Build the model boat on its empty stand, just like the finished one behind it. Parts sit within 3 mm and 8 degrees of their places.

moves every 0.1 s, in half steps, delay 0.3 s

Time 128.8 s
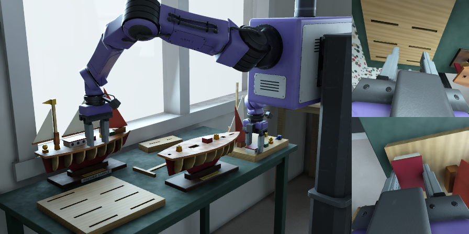C514 R582641665500600500426500567047e645533678 L436599563500600500572500569044e480502506

hold
hold
hold
hold
hold
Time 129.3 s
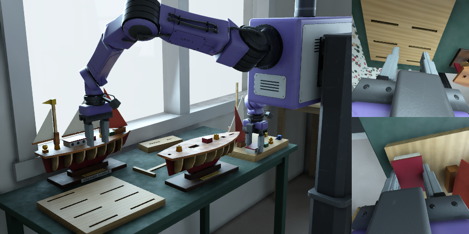C514 R582641665500600500426500567047e645533678 L436599563500600500572500569044e480502506

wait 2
R500486500
R500468500e520484500
R500444500e530474500 Le502502491
R500426500
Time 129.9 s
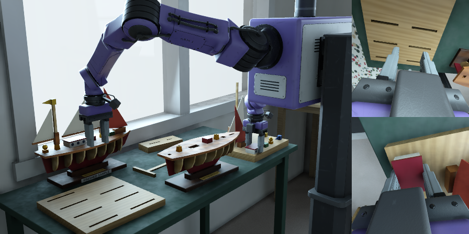C514 R582641665500600500426500567047e645533678 L436599563500600500572500569044e480502506

R500404500
R495388496
R480384487500502500500e520448497
R459390475e494454501
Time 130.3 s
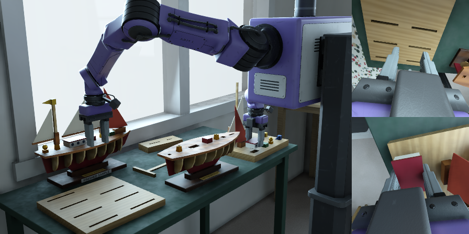C514 R582633666500600500426500567047e648530678 L436599563500600500572500569044e480502506

R434406461e454456505
R414422448498502499500e422460507
R400440440498504499500e399464505
R394452438e391472499
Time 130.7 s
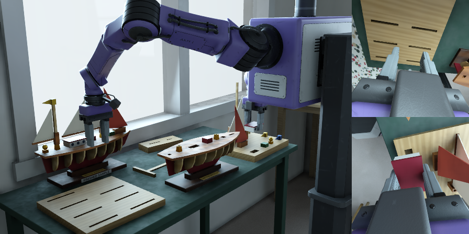C514 R580617665499600500426499567047e652522678 L436599563500600500572500569044e480502506

R391460436
R390468433500502500500
R391474429500502503500e385480474
R393482423500504503500e388486466
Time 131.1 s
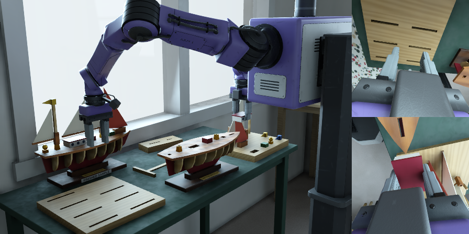C514 R564602655500600500428500569047e637516679 L436599563500600500572500569044e480502506

R397490418e387500458
R401500412499504502500e390500450
R408512406e396508445
R416524402e401514439
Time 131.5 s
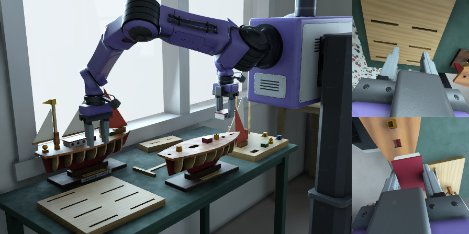C514 R545597643500600500428500570047e617513675 L436599563500600500572500569044e480502506

R425536397499502502500e405528434
R433546395e413532430
R439550397500502503500e419534425
R446552405500502503500e431536426 Le504498495
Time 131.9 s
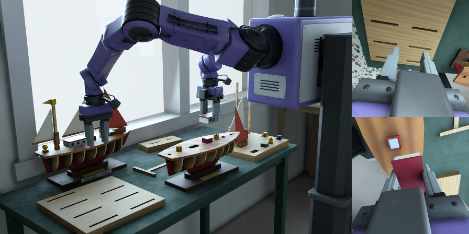C514 R529598628500600500430500571047e598514666 L436599563500600500572500569044e480502506

R458548426e449532442
R471540451e468528459
R487528478
hold
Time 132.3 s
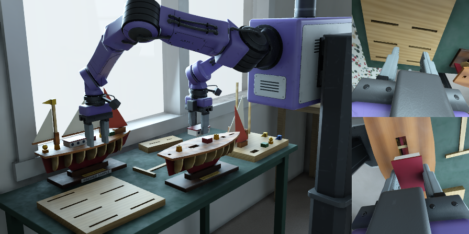C514 R518606611500600500430500572047e584521653 L436599563500600500572500569044e480503506

hold
R502504501
hold
hold
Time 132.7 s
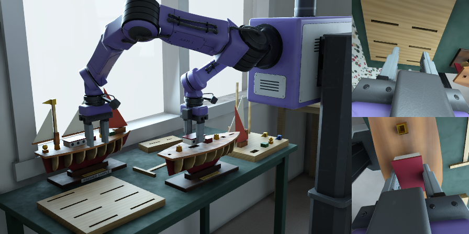C514 R515610604500600500431500572047e579525648 L435599563500600500572500569044e480502506

hold
hold
hold
R502502501
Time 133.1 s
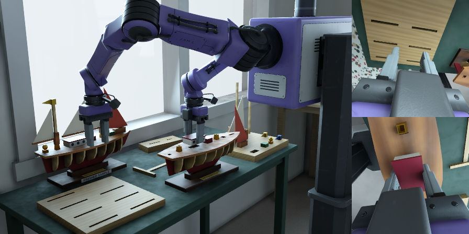C514 R515611604499600500431500572047e579525648 L436599563500600500572500569044e480502506

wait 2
R499506502
R497510500
R498512499
R500514500
R501514498
R500516500
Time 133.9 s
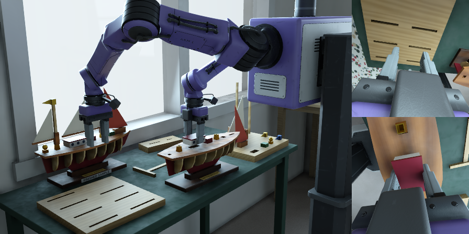C514 R515611605499600500431500572047e579525648 L436599563500600500572500569044e480502506

R500516500
R500514500
R500510500
hold
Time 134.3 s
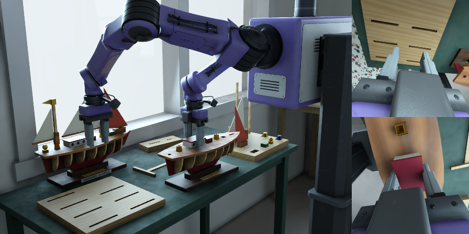C514 R515613604499600500431500572047e579526647 L436599563500600500572500569044e480502506

hold
R502504501500500500515
hold
hold
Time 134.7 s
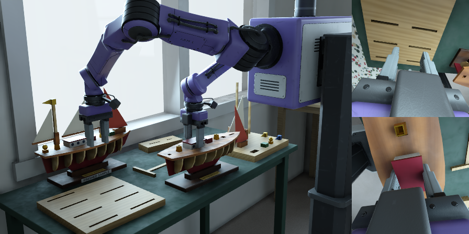C514 R514615604500600500431500572047e579527647 L436599563500600500572500569044e480502506

R500502500
hold
hold
hold
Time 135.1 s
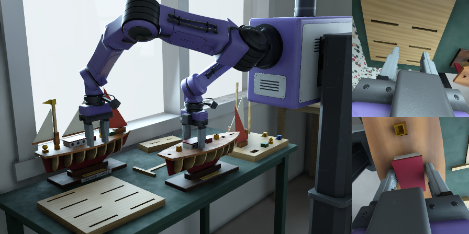C514 R515615605500600500431500572062e579527647 L436599563500600500572500569044e480502506

R500492500
R500482500
R500470500
R502464501500500500488
R512466507e513476520
R528470516
